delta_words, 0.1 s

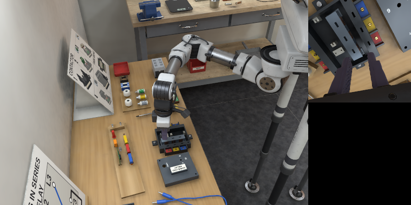R -5 845 755, 0 100 0, -9 0 -100, 27. Base. Camera 926, -4 67 74, 100 6 0

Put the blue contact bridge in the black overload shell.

R left 39 up 3 near 21 cw 19 B500500500
